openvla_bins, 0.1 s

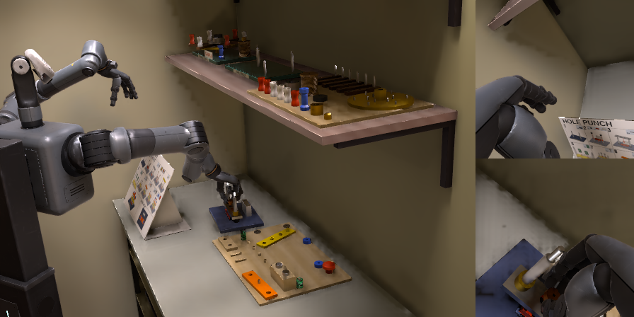R -32 160 2226, 7 94 33, 94 -18 29, 14, tips 16 32 123, 25 61 124, 6 63 124, -13 42 57. L -436 -225 2152, 7 94 33, -49 32 -81, 96, tips 17 13 122, 29 -106 123, 6 -107 125, -18 -107 121. Base. Camera 1779, -7 -94 -33

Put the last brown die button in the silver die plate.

128 130 129 128 129 127 1 128 128 128 128 128 128 128 128 128 128 128 128 128 128 128 128 128 128 255 128 128 128 128 128 128 128 128 128 128 128 128 128 128 128
